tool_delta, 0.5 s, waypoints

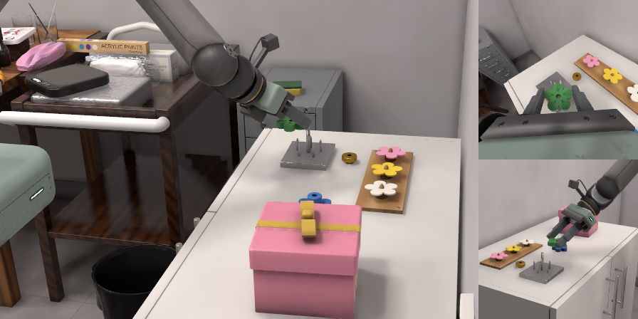R 77 478 1280, 61 64 47, 61 0 -79, 54. Camera 578, -2 40 92, 100 5 0

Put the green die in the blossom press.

R524492545500500500488
